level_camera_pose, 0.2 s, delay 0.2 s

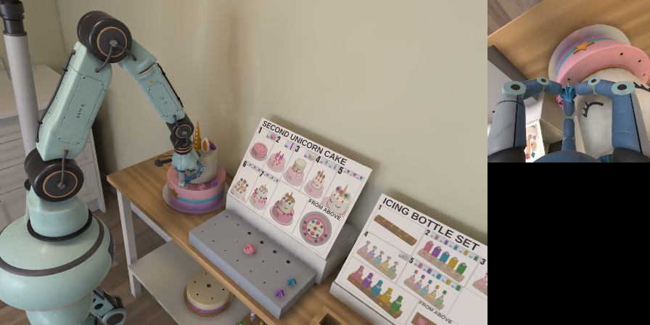R -141 755 1022, 7 98 17, 14 -18 97, 22, tips 0 -20 132, 17 10 131, -16 10 131. Base. Camera 845, 5 54 84, 100 -8 0
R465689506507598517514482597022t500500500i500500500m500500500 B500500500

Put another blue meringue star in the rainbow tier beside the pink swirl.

R465692506507598517514482597007t500503498i498498498m502498498
